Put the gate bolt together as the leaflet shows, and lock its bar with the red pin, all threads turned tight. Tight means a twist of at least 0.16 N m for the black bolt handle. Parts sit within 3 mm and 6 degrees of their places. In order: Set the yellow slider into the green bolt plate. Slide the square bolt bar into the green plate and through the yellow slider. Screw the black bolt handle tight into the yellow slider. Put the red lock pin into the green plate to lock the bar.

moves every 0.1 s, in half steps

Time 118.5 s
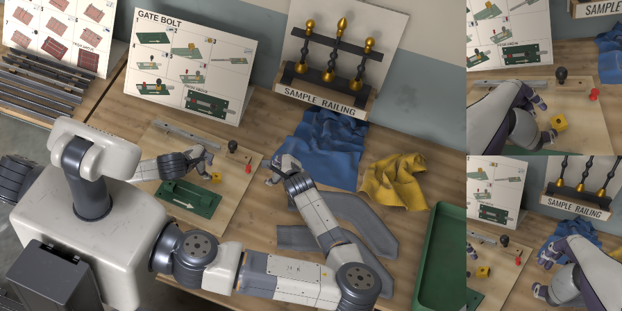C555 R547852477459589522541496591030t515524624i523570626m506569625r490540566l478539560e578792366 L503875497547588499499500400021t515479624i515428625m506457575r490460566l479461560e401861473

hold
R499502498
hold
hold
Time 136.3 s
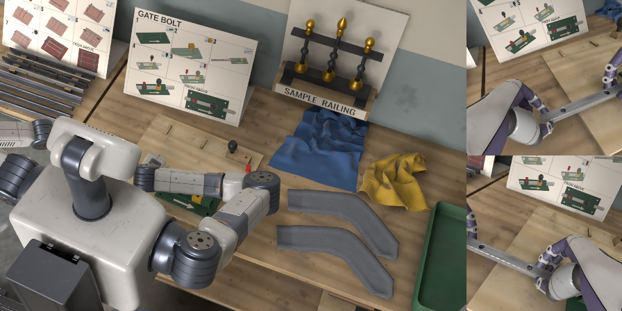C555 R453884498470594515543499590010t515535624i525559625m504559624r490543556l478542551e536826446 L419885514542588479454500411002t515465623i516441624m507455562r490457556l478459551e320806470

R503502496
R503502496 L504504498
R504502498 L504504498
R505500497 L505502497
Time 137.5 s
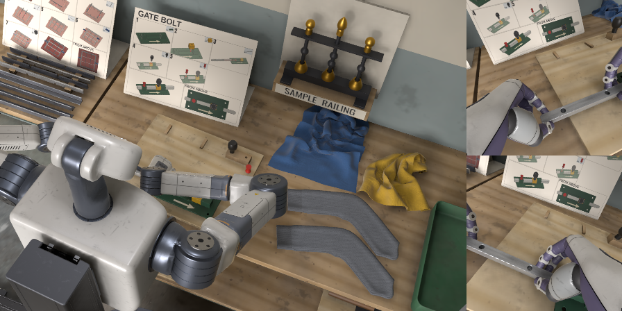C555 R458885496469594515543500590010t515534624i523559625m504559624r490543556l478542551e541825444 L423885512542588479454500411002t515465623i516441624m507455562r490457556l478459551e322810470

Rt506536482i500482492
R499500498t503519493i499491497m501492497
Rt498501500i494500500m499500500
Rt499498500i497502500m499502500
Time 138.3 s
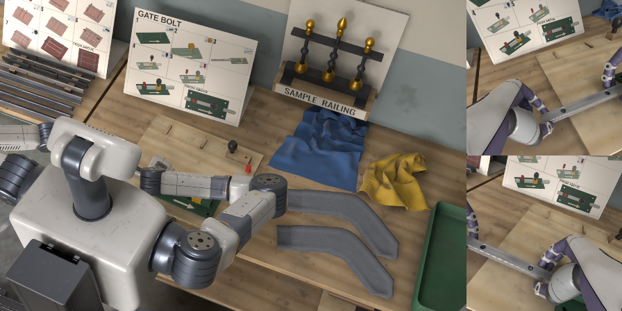C555 R457885496469594515543499590026t514526624i521567625m504567625r490542557l478541552e540825444 L423885512542588479454500411002t515465623i516441624m507455562r490457556l478459551e322810470

Rt501499500r500499504l500499503
R504492500i502499500l500499506 L508500494
R510478497r500501504 L524500486
R526460498499494498500i501501500m500501501 L544500476
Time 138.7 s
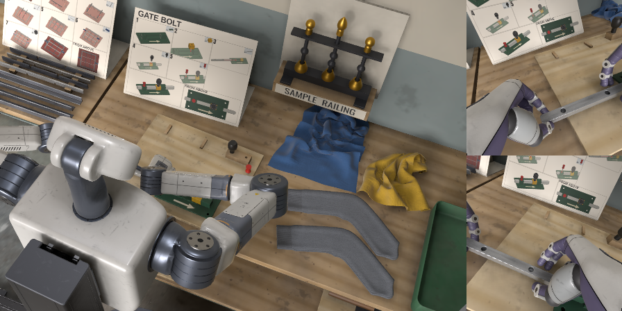C555 R458883496469594515543499590028t515525624i524568625m506568625r490541562l478539558e541824444 L425885511542588479454500411002t515465623i516441624m507455562r490457556l478459551e322812470

R545452505500484496500 L557498470
R567454519500472491500t500498500i500502500m500502500r500500502e565430477 L560498468
R581466529501462488500e570418470 L558498469
R594476538501452484500t500497500i500502500m500502500r500499501e569412464 L549500474
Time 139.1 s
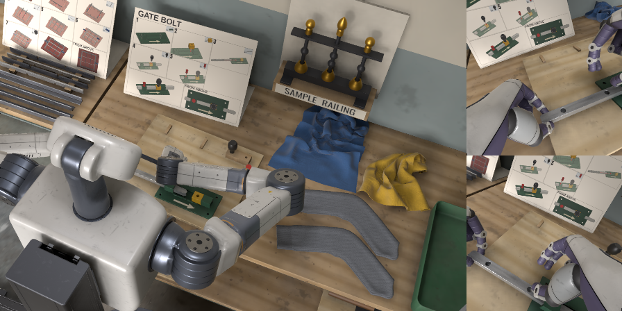C555 R469875498472595511528498596031t515524624i524570625m506570625r490541566l478539559e552813440 L436885506542588479454500411002t515465623i516441624m507455562r490457556l478459551e327823471

R602482544501446484500e561410461 L540500478
R607480546502444481500t500498500i500503500m500503500 L536500482
R607480546502442481500i500502500 L534500483
R601482542503446483500t500497500i500503500m500503500 L531500485
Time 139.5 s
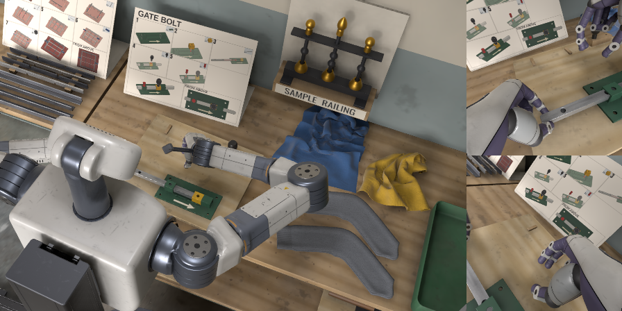C555 R488872506481598503492496600036t515522624i524572625m506572625r490540566l478539559e562796434 L443885503542588479454501411002t515465623i516441624m507455562r490457556l478459551e331830471

R585482537503454488500t500498500e499402503 L524500486
R570486528501462488500e485406514 L522500489
R562486527501466488500t500498500i500501500m500501500e481426516 L521502488
R560488526501470488500e495470503 L525500488
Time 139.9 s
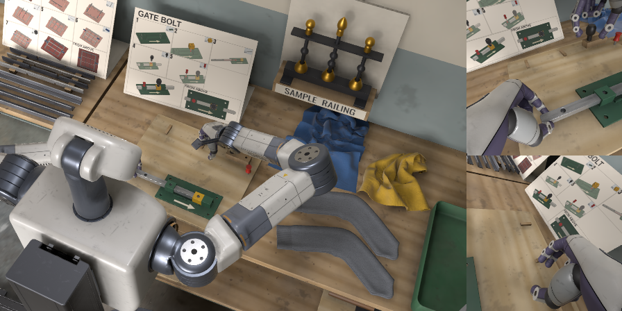C555 R503869513489599500465496594040t515520624i524574625m506574625r490540566l478539559e561779435 L447885500542588479454501411002t515465623i516441624m507455562r490457556l478459551e334835471

R555490526502470490500e512518488 L527502487
R553492523500470491500t500499500i500501500m500501500e523556478 L531500485
R555492522500470491500e521564479 L539502479
R557492521500470491500t500499500i500501500m500501500e513552485 L551500473
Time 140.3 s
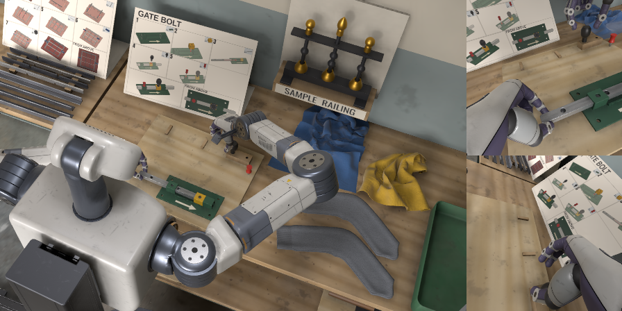C555 R514867518495600499448498586042t515518624i524575625m506575625r490540566l478539559e563785432 L452885498542588479454501411002t515465623i516441624m507455562r490457556l478459551e339839471

R549492518503472492500e505538493 L560502468
R537492516502478495500 L559502471
R522496509 L552502475
R511498504501494497500 L538502482
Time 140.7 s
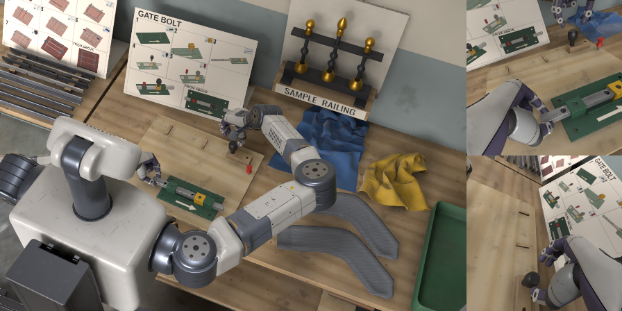C555 R521866521499600500437500578043t515518624i524576625m506576625r490540566l478539559e564791431 L462885493542588479454501411002t515465623i516441624m507455562r490457556l478459551e349848470

L523502489
hold
hold
hold
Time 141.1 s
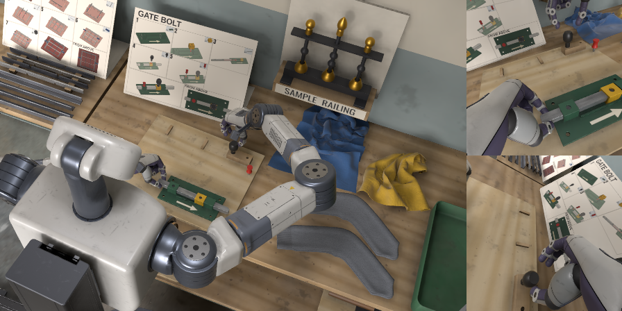C555 R522866521500600500436500577043t515518624i524576625m506576625r490540566l478539559e564791431 L466885491542588479454501411002t515465623i516441624m507455562r490457556l478459551e352851470

L500502500
Rt500502500i500499500m500499500 L502502499
Rt501510499i499495499m500496499r500500499l501500499 L510502493
Rt500503500i500499500m500499500r499500500l501500500 L517502489
Rt501511498i499494499m500494499r500500498l500500499
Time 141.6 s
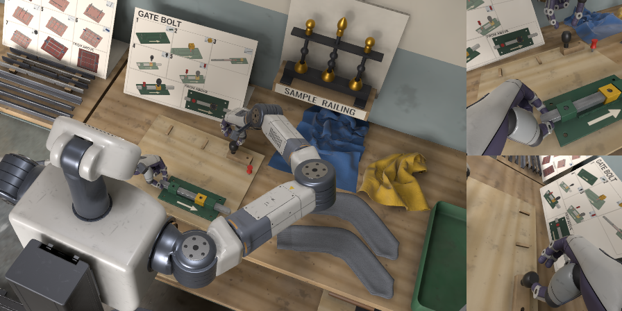C555 R522866521500600500436500577035t515523624i524573625m506574625r490540565l479539559e564791431 L468885490542588479454501411002t515465623i516441624m507455562r490457556l478459551e353852470

Rt500497501i500501501m500500501r500500501l500500501
hold
hold
R502498499t500496500m500502500
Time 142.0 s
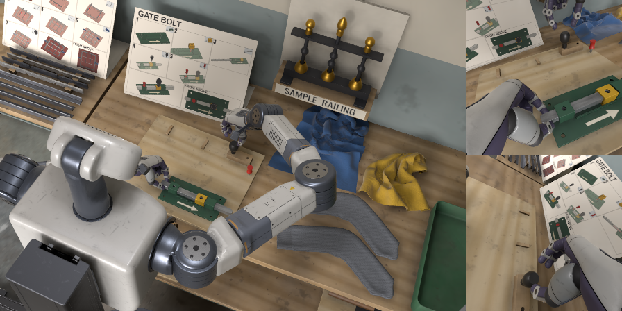C555 R522866521500600500436500577037t515521625i523574626m506573626r490540566l479539560e564791431 L469885490542588479454501411002t515465623i516441624m507455562r490457556l478459551e354852470

R505496497t500496500i500503500m500503500
R505496497500502500500
hold
hold
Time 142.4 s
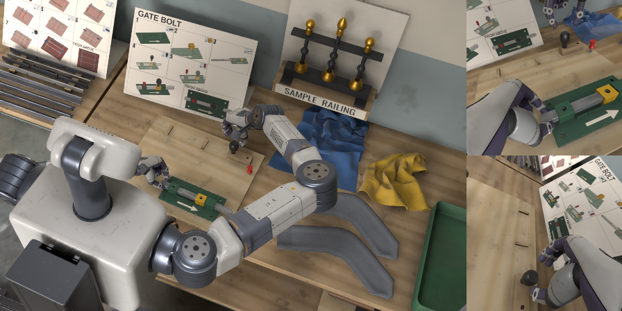C555 R523865521500600500436500577043t515518625i523576626m506576626r490540566l479539560e565791431 L469885490542588479454501411002t515465623i516441624m507455562r490457556l478459551e354852469

hold
R500512500
R500526500t500501500i500499500
R500540500498498501500 L502502499
R500544500t500503500i500498500m500499500
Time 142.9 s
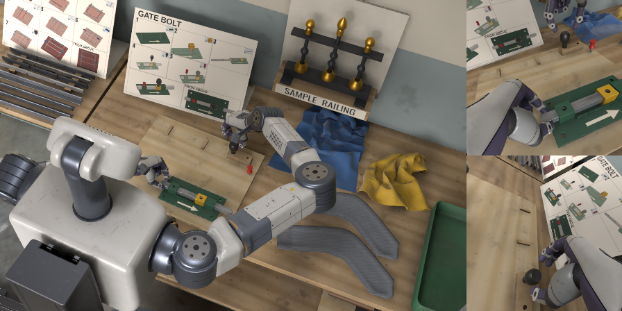C555 R523868521500600500436500577043t515518625i523576626m506576626r490540566l479539560e564793431 L469885490542588479454501411002t515465623i516441624m507455562r490457556l478459551e354853469

R500542500t500501500
R500534500
R500518500m500499500
R500508500
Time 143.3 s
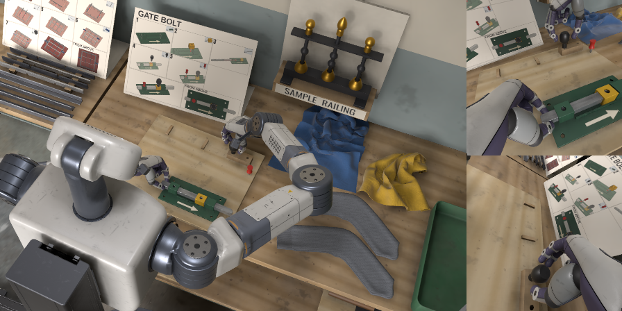C555 R523875521499600499436500577040t515519625i523574626m506575626r490540566l479539560e563797432 L469885490542588479454501411002t515465623i516441624m507455562r490457556l478459551e354853469

hold
Rt500506500i500494500m500494500
Rt500510500
Rt500505500i500494500m500494500
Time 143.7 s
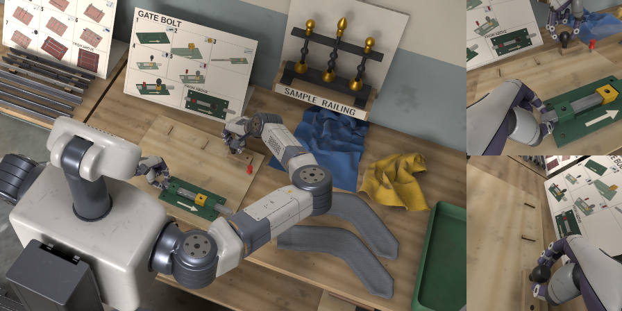C555 R523876521500600499436500577029t515526625i523569626m506569626r490540566l479539560e563798432 L469885490542588479454501411002t515465623i516441624m507455562r490457556l478459551e354853469

Rt500505500i500494500m500494500
Rt500506498i500495499m500496499r500500499
Rt502520494i499490497m500492496r500500497l500500498
Rt503527490i498488496m500490495l501500497
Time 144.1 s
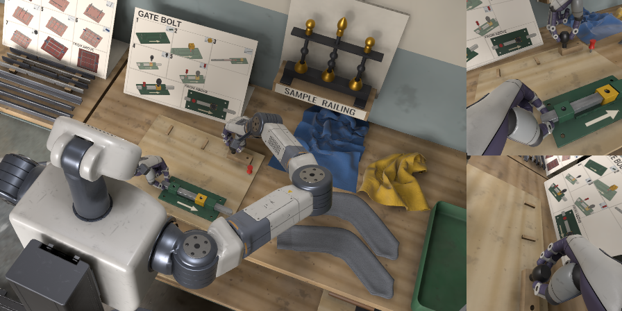C555 R523876521500600499436500577024t515528624i524567626m506566625r490540565l479539559e563797432 L469885490542588479454501411002t515465623i516441624m507455562r490457556l478459551e354853469

Rt503524492r500500497
Rt502524492i498487496m500489496r500500497l501501497
Rt502524492i499486496r500500497
Rr500500497l500500498
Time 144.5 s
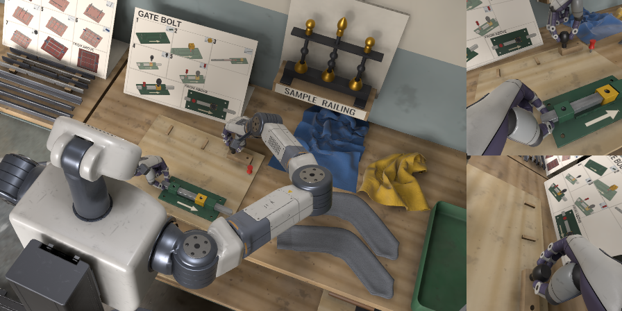C555 R523876521500600499436500577023t515528624i524567625m507566625r490540561l479540555e563797432 L469885490542588479454501411002t515465623i516441624m507455562r490457556l478459551e354853469

Rt503524492i498487496m499489496r500500497l500500498
R500490500t503523492i498488496l500500498
R500474500500498500500t503522493r500501497l500501498e504480498
R498462496500492500500 Le502496508
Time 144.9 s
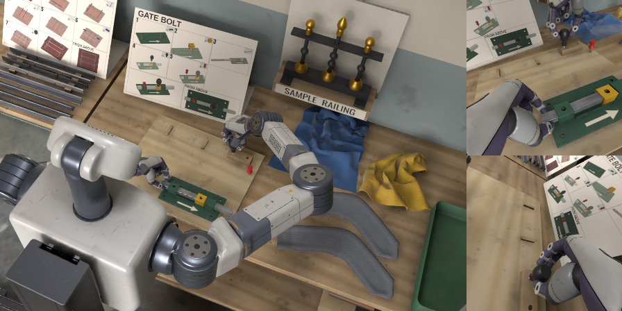C555 R523873521499600500435500576023t515528624i524566625m506566625r491541558l479540553e564796431 L469885490542588479454501411002t515465623i516441624m507455562r490457556l478459551e354853469

R494460492500480500500
R491464487500466500500m500490497r499501499l500501499
R489468481500454500500
R486474476500444500500
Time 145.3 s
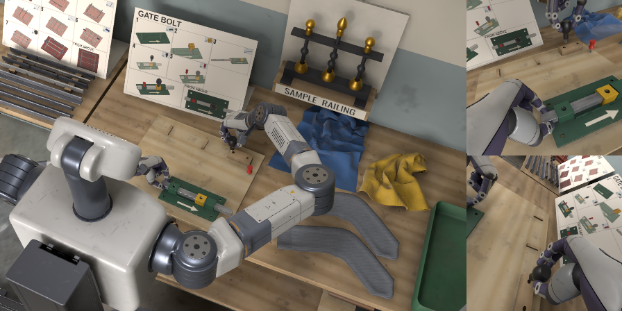C555 R521866518500600500420500559023t515528624i524566625m506566625r490542557l478541552e564795431 L469885490542588479454501411002t515465623i516441624m507455562r490457556l478459551e354852470

R483480470500434500500t504523493m500490496r500501499l500501499
R479490466500426500500e484510521
R477496462499418498500
R474498460499414498500t503522493
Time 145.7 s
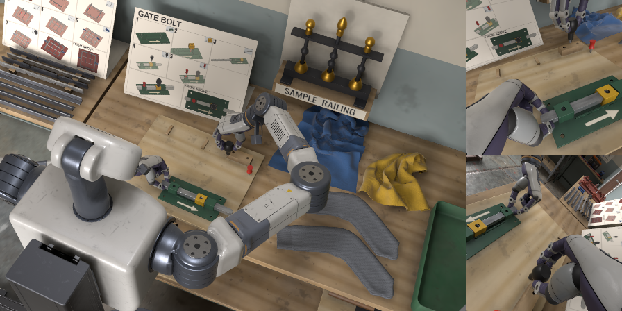C555 R517864511501600500401501514023t516528624i524566625m507566625r490542556l478542551e562798434 L469885490542588479454501411002t515465623i516441624m507455562r490457556l478459551e354852470

R473500458498412501500t502521493i498489497m499491496r500501500
R473502458498414501500e467504538
R474502457498414501500e466498539
R474500457499414498500e466492539
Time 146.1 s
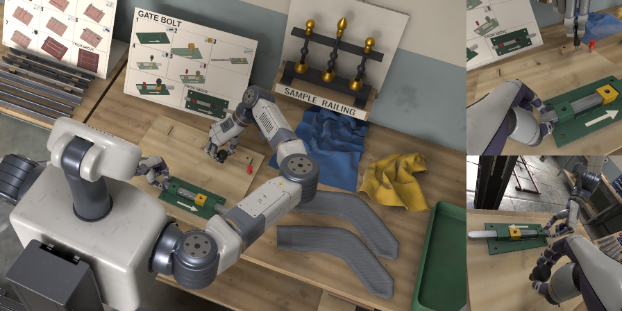C555 R512864503500600500409500459023t516528624i524567625m506566625r490543556l478542551e556799440 L469885490542588479454500411002t515465623i516441624m507455562r490457556l478459551e354852470

R474500455499412498500e467494534
R473502458499414498500t503522493i498488497e468494531
R473502458499414498500e471494527
R473500458500414500500e473492527
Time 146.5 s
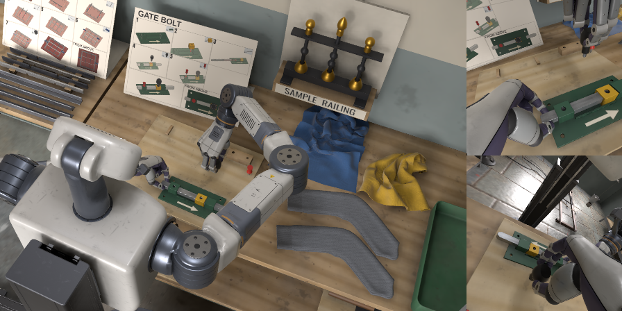C555 R507864494501600500445501416023t516528624i524567626m506566625r490543556l478542551e550798446 L469885490542588479454501411002t515465623i516441624m507455562r490457556l478459551e354852470

R474500457498414501500e477490520
R474500457498412501500e477488520
R474502457499414498500e478488519
R473502458499416498500t502521493m500491497e481486516
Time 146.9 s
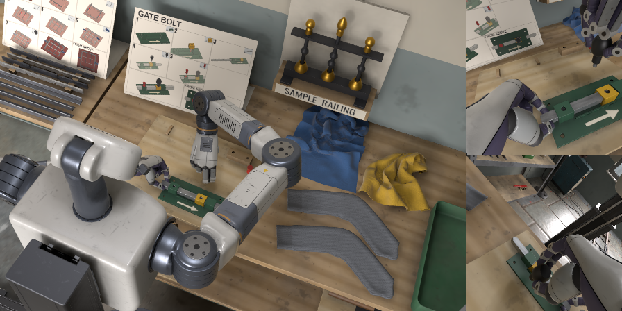C555 R503864486501600501499501400023t516528624i524567626m506566625r490543556l478542551e546796450 L469885490542588479454501411002t515465623i516441624m507455562r490457556l478459551e354852470

R474502461499420498500e481472516
R478502464498428501500e481462516
R481506469500438500500e484466512 Lt503465481
R486510476500448500500
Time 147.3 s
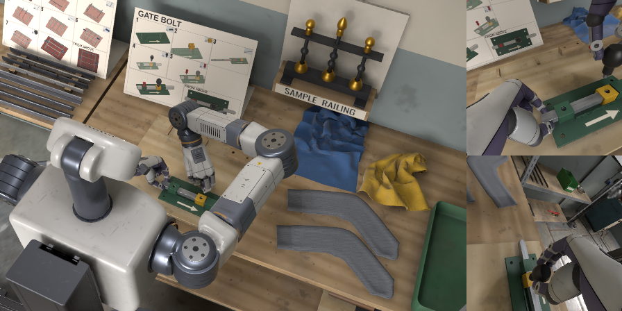C555 R499865479501600501543501410023t516528624i524567626m506566625r490543556l478542551e542790452 L469885490542588479454501411002t515465623i516441624m507455562r490457556l478459551e354852471

R489514481500456500500t502520494i498489497m500492497
R492518488497468499500
R494516492497478499500
R496512495500486500500
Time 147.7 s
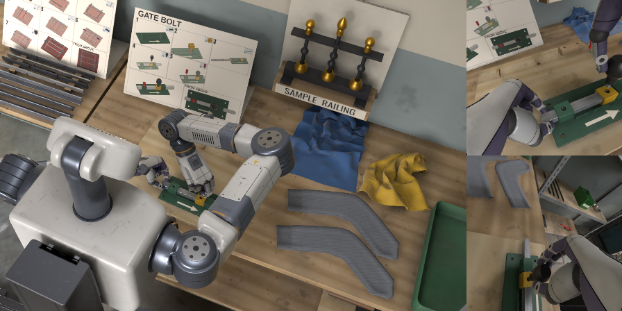C555 R497868477501600500560500420023t516528624i524567626m507566625r490543556l478542551e540790454 L469885490542588479454501411002t515465623i516441624m507455562r490457556l478459551e354852470

R499506498
R502502499500498500500 L502500499
hold
hold
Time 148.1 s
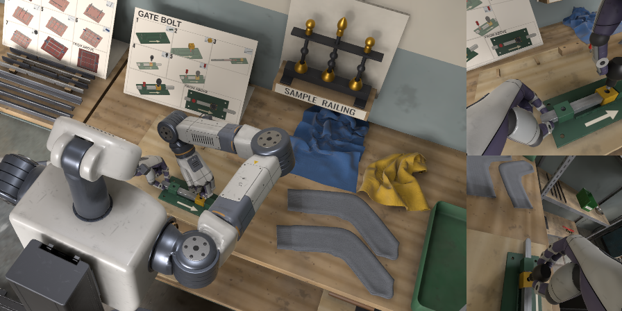C555 R497869477501600500562500422023t516528624i524567626m507566625r490543556l478542551e540791454 L469885490542588479454500411002t515465623i516441624m507455562r490457556l478459551e354852470

hold
R498504501
R497508499
R499512498
R501512497
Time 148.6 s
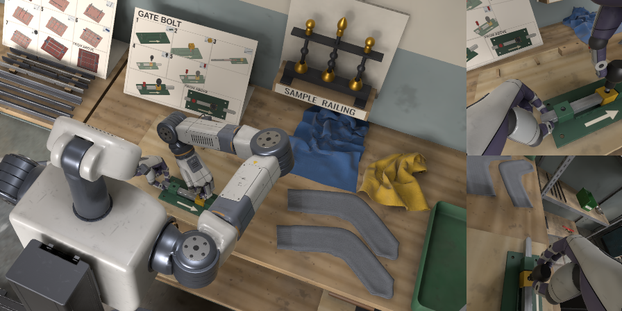C555 R497870477501600500562500422023t516528624i524567626m507566625r490543556l478542551e540792454 L469885490542588479454501411002t515465623i516441624m507455562r490457556l478459551e354852470

R502514499
R500514500
R500510500
hold
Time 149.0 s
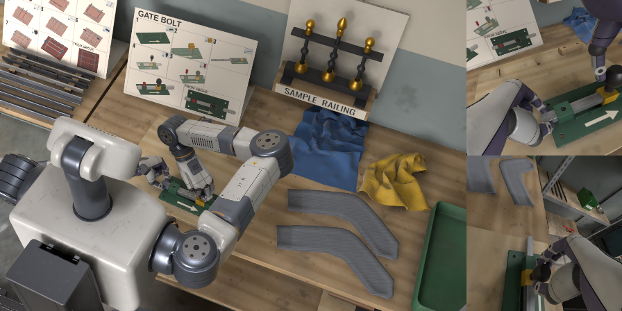C555 R497872477501600500562500422023t516528624i524567626m507566625r490543556l478542551e540793454 L469885490542588479454501411002t515465623i516441624m507455562r490457556l478459551e354852470

hold
R501502502501546502500e512506492
R501502502501592502500
R501502502500622500500
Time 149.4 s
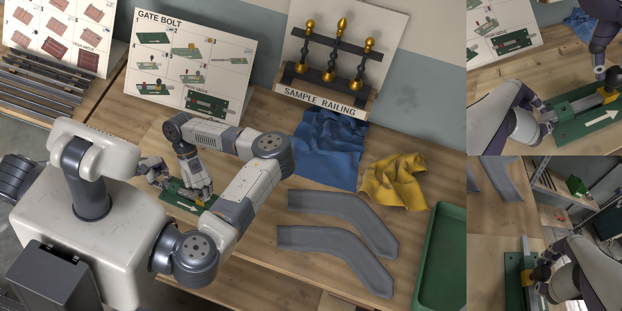C555 R497872477501600501540500408023t515529624i524567626m507567625r490543556l478542551e542794453 L469885490542588479454501411002t515465623i516441624m507455562r490457556l478459551e354852470

R501502502500626500500e552524457
R501502502501628502500
R501502502501626502500e569510435
R500502500499626503500
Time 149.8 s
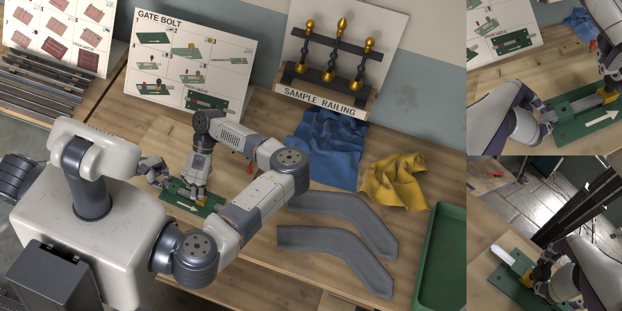C555 R497872477501600500460501408023t515529624i524567626m507567625r490543556l478542551e553798443 L469885490542588479454501411002t515465623i516441624m507455562r490457556l478459551e354852470

R501502502499626503500e571502418
R501502502501628502500
R502502499501628502500
R502502499501624502500e557486408
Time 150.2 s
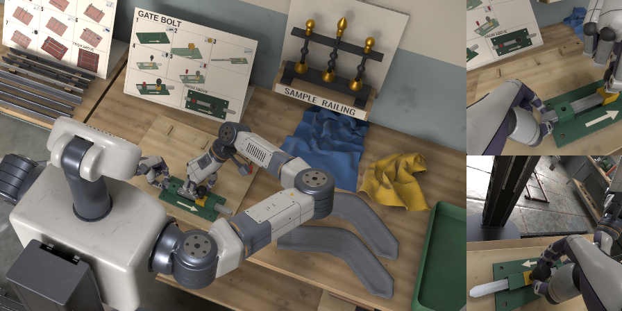C555 R498872477501600499409500458023t516528624i524567626m507566625r490543556l478542551e566799428 L469885490542588479454501411002t515465623i516441624m507455562r490457556l478459551e354852470

R500502500501620502500
R500502500503602501500e528454448
R499502498503580501500 L500502500
R500502500502564499500
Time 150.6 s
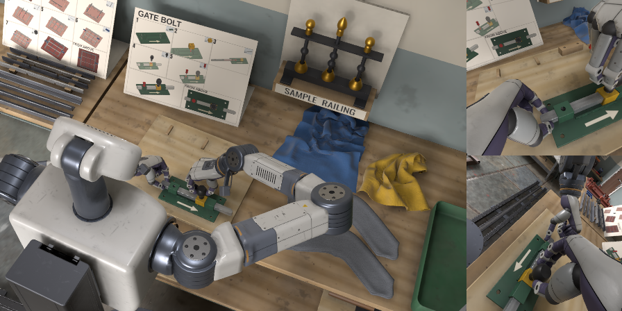C555 R498872477499600500406500534023t516528624i524567626m507566625r490543556l478542551e573792416 L469885490542588479454501411002t515465623i516441624m507455562r490457556l478459551e354852470

R500502500500560500500
R497502499498560501500e508502480 Le500502500
R496502497499562503500e513548463
R497502499501564502500e509584455
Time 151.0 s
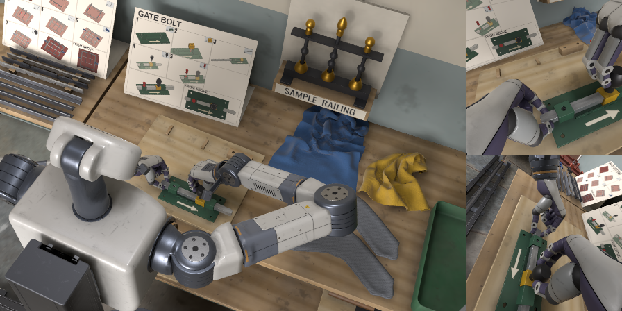C555 R498872476499600499423500564023t515528624i524566626m507566625r490543556l478542551e574791413 L469885490542588479454501411002t515465623i516441624m507455562r490457556l478459551e354852470

R500502500500566500500e505596455
R500502500499580498500
R501502502499596498500
R501502502502612499500t502510498i499495499m499496499
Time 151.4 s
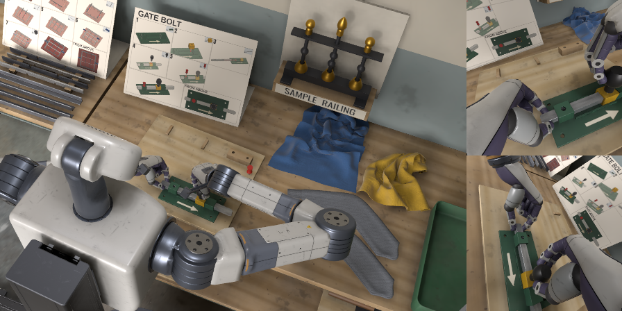C555 R498873476499600500468500595023t515528624i524566626m507566625r490543556l478542551e574808407 L469885490542588479454501411002t515465623i516441624m507455562r490457556l478459551e354852470

R501502502502620499500t500499500i500499500m500499500
R501502502500576500500t500498500i500502500m500502500
R499502503495490498500t500496500i500504500m501504500
R501502502492418497500t501495500i500507500m500507500r500499502l500499501e530440474
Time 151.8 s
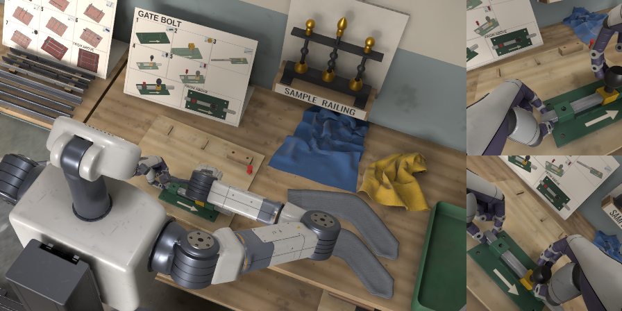C555 R497873476499600500512500599029t514524625i524568626m507568625r490543556l478542551e569818412 L469885490542588479454500411002t515465623i516441624m507455562r490457556l478459551e354852470

R502500499489390496500i500505500m500504500r500500504l501497503
R503500501492388497500i500502500r500499504l500498504e524414495
R499498503492396497500r500497504l501498506
R500498504494404496500t501500500r500497504
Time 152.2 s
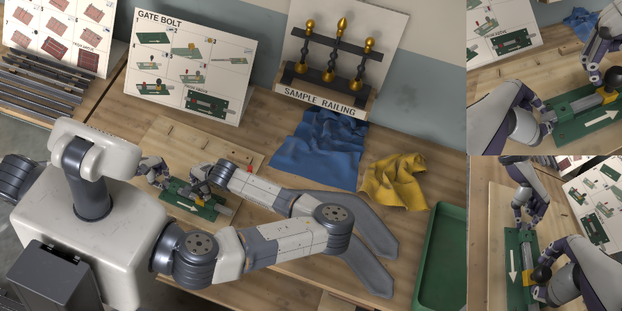C555 R498873476503600494446507584037t515521625i524573626m507572625r490542561l478539555e574803410 L469885490542588479454501411002t515465623i516441624m507455562r490457556l478459551e354852470

R499498503496408495500r500499504l501500504
R498498501496410495500t500501500r500501503l500500502
R498498501497410495500r500500502
R497498499496400493500r500500502l500500501e476498552
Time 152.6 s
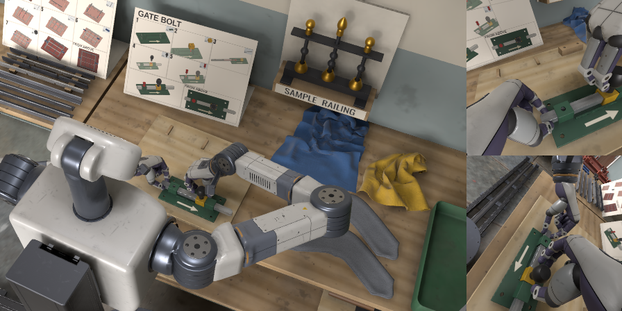C555 R498873477510599496409511539036t515521625i524572626m507572625r490541565l479539559e572796418 L469885490542588479454501411002t515465623i516441624m507455562r490457556l478459551e354852470

R497500499498388492500
R496500497500376491500e459506571
R496500497502374490500
R498500496505372491500e454494569
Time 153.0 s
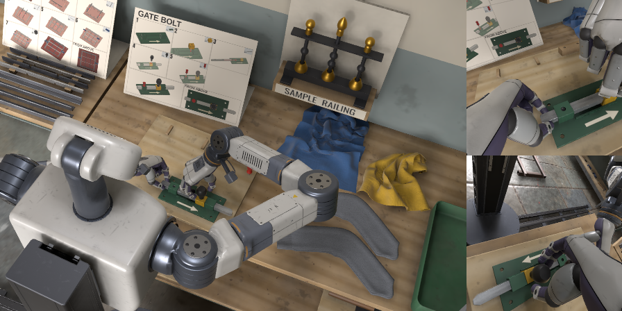C555 R497872476515599504404516476036t515522625i524572626m507572625r490540566l479539560e565797429 L469885490542588479454501411002t515465623i516441624m507455562r490457556l478459551e354852470

R500500496506372490500
R503500496507372492500
R503500496508372494500e464486544
R505500497509372496500
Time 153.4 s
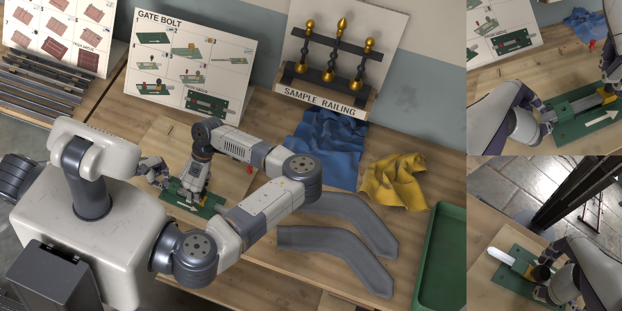C555 R497872476510597520454523414036t515522625i524572626m507572625r490540566l479539560e557796440 L469885490542588479454501411002t515465623i516441624m507455562r490457556l478459551e354852470

R506500499510372497500e477478527
R506502499511374499500
R504502500510374502500e490472512
R503500501506404504500
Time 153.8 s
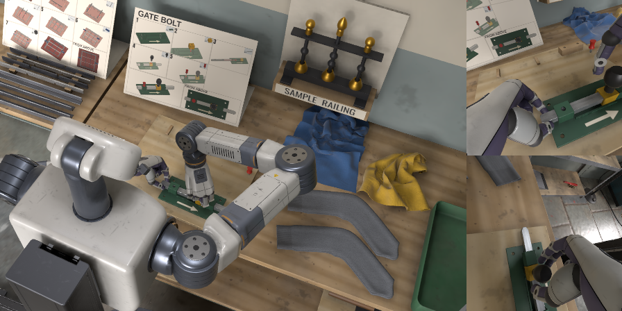C555 R498872476487595527541530414036t515522625i524572626m507572625r490540566l479539560e554792443 L469885490542588479454501411002t515465623i516441624m507455562r490457556l478459551e354852470

R501500502503446501500
R501500502
hold
R500500500
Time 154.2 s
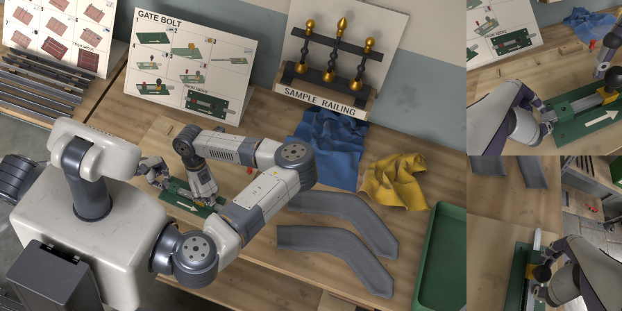C555 R498872476481595525560531426036t515522625i524572626m507572625r490540566l479539560e553790443 L469885490542588479454501411002t515465623i516441624m507455562r490457556l478459551e354852470

Rt500505500i500494500m500495500
hold
Rt500505500i500494500m500495500
Rt500504499i500497499m499498499
Rt501515496i499492498m499493497r500500498l500500498
Rt503526491i498487496m499487495r500500497l501500497
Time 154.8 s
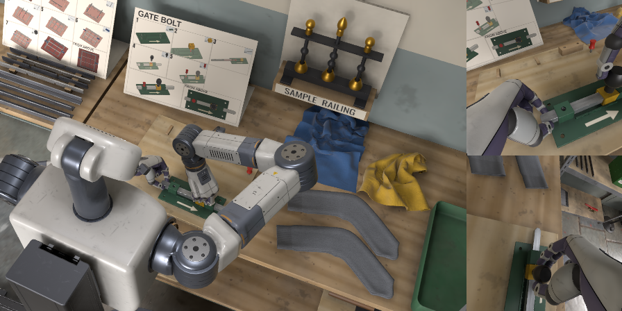C555 R498872476481595525560531426027t515526624i524567626m506569625r490540566l479539560e553790443 L469885490542588479454501411002t515465623i516441624m507455562r490457556l478459551e354852470

R500500500500510500500t503527490i498486496m500486495
R497498499500552500500t503527490i498485495m500485495r500500497l501501497
R497498499501596502500r500500497
R496498497501626502500i498485495l500500498e517520480
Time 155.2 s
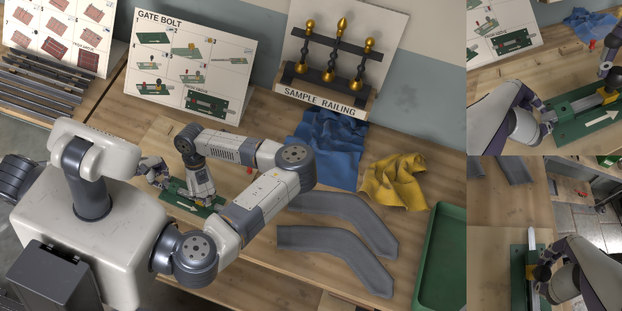C555 R498872476486595528545531416024t515529624i524566625m507569625r490540562l479540556e554792443 L469885490542588479454501411002t515465623i516441624m507455562r490457556l478459551e354852470

R496498500501630502500t503524491i498486496m499486495r500500497l500500498
R496498500500632500500t503522492i498488496m499487495l500500498e520510477
R496500502500630500500t503520494i498489497m499488496r500501497l500501498
R496498502500630500500t503518494i498490497m500489496l500501498
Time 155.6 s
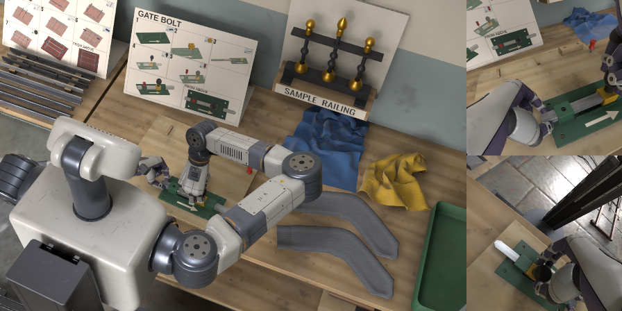C555 R498873476515595528458531415024t514528624i525566625m506568625r490540559l479540553e558795438 L469885490542588479454501411002t515465623i516441624m507455562r490457556l478459551e354852470

R497498504500630500500t503517495m500490497e532506460
R497498504500630500500t503516495r499501498
R497498504500632500500l500501499e528494462
R499498503500632500500
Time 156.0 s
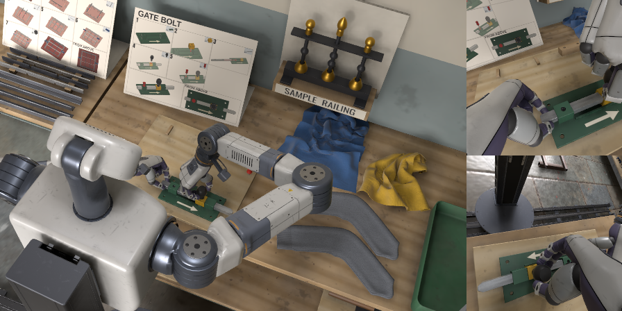C555 R498872476529595510411531466024t515528624i524566625m506569625r490542557l478541552e564796431 L469885490542588479454501411002t515465623i516441624m507455562r490457556l478459551e354852470

R500498504502630499500t502518495r500502499e524486466
R502498504502628499500t503519494i498489497m499489496
R502498504500626500500t503520494e517518467
R502498504500626500500
